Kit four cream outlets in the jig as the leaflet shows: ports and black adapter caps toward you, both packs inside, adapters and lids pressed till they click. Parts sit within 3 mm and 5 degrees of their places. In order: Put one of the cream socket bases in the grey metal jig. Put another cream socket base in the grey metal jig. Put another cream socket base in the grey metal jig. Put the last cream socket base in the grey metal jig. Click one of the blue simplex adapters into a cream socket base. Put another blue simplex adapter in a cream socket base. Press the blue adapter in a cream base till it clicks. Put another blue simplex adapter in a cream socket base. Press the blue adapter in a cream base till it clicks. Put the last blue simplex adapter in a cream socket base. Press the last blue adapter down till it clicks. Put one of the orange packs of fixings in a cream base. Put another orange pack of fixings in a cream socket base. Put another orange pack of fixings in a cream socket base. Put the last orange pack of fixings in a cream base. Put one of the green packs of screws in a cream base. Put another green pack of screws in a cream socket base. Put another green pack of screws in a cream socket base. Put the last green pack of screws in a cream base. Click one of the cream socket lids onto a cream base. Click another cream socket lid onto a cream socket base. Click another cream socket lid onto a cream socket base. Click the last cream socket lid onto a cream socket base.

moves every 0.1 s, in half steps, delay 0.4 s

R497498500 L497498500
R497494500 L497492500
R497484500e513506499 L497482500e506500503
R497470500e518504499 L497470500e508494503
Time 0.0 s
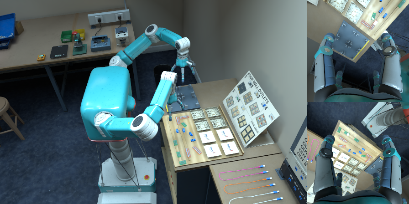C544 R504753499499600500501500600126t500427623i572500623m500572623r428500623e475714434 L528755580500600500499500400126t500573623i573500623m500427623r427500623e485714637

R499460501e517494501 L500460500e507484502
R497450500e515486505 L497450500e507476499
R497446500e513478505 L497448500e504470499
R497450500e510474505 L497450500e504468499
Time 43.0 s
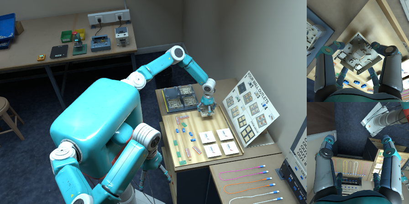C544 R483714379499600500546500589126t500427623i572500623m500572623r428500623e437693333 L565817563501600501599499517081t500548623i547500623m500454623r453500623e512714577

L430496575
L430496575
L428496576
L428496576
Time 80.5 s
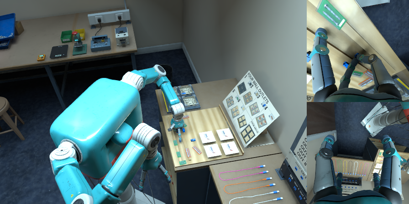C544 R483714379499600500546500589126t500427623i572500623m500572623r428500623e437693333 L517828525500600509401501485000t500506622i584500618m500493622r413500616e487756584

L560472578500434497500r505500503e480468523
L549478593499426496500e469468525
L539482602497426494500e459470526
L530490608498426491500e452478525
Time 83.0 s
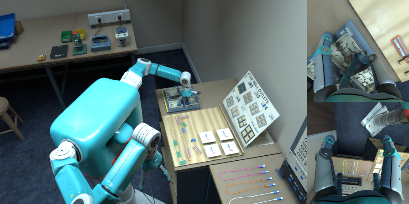C544 R483714379499600500546500589126t500427623i572500623m500572623r428500623e437693333 L540824586512599500528496404000t500506622i576500622m500493622r420500620e465749594

L497500497503512500500
L496500498500508500500
L497500500
L497502500
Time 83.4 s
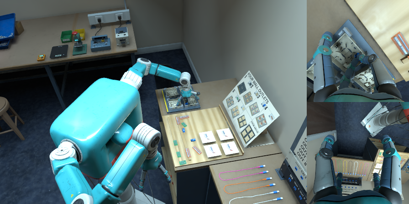C544 R483714379499600500546500589126t500427623i572500623m500572623r428500623e437693333 L540825586512599500521497402000t500506622i576500622m500493622r420500620e465749594

L497502500
L497502500
L497502500
hold
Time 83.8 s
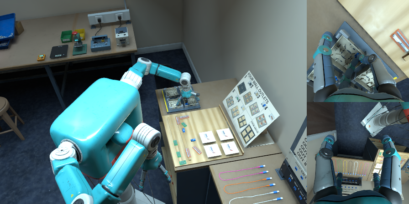C544 R483714379499600500546500589126t500427623i572500623m500572623r428500623e437693333 L540825585512599500514498401000t500506622i576500622m500493623r420500620e466748594

L497500500
hold
hold
Lt500503499i506500497m500497500r498500498
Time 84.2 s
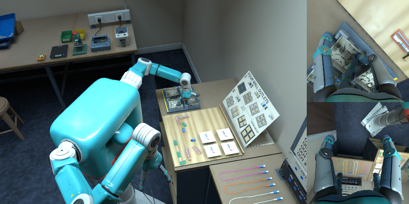C544 R483714379499600500546500589126t500427623i572500623m500572623r428500623e437693333 L540826585512599500514499401000t500506622i576500622m500493623r420500620e466749594

Lt500504500i507500496r496500497
Lt500504500i507500496r494500496
Lt500505500i507500496m500497500r493500496
Lt500505500i507500496m500497500r493500496
Lt500506501i507500496m500497500r494500496
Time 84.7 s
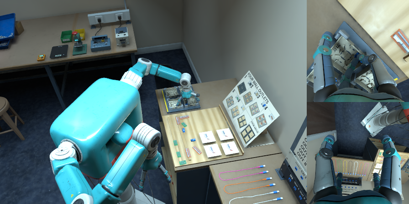C544 R483714379499600500546500589126t500427623i572500623m500572623r428500623e437693333 L540826585511599500514499401000t500507621i579500620m500493622r419500620e466749594

Lt500506502i506500496m500497500
Lt500509502m500497500r498500498
Lt500508502i502500498m500496500
Lt500502501i502500498m500496501r497500498
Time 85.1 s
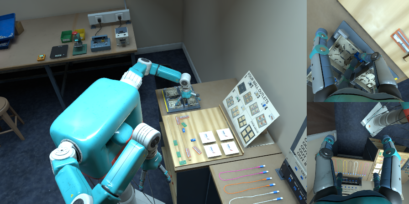C544 R483714379499600500546500589126t500427623i572500623m500572623r428500623e437693333 L540826585511599500514498401009t500512621i586500616m500490622r412500615e466749594

Lt500498500m500496501r497500498
Li503500498m500497501
Li506500495r495500495
L500492500r495500495
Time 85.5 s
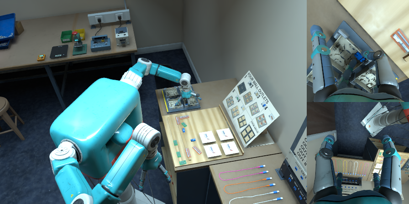C544 R483714379499600500546500589126t500427623i572500623m500572623r428500623e437693333 L540826585511599500514498401021t500521623i592500613m500486622r411500614e466749594

L500488503501500501500i505500495r494500494
L497488508501500507500i505500495
L495492515499498511500r497500497
L495496518499500514500i505500495
